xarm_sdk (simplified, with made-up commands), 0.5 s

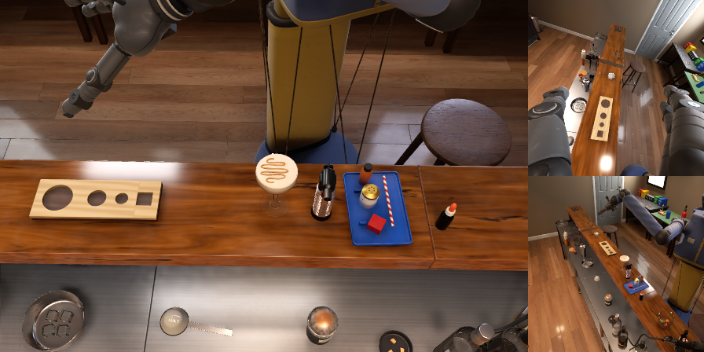R 576 -754 794, -37 -73 -57, -93 30 22, 152, tips 0 -92 177, 15 90 178, -15 90 178. Base. Camera 1193 -693 1308, -51 20 -84, 35 94 0
arm.set_servo_cartesian([575.7, -754.3, 794.4, 158.3, -52.5, -90.4])
arm.set_gripper_position(850)
arm.move_thumb(0.0, -91.8, 176.7)
arm.move_index(15.2, 90.1, 178.2)
arm.move_middle(-15.2, 90.1, 178.2)
base.move(0.0, 0.0, 0.0)

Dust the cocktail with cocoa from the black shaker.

arm.set_servo_cartesian([574.9, -754.7, 794.9, 158.4, -52.5, -90.5])
base.move(-28.0, -22.0, 2.7)
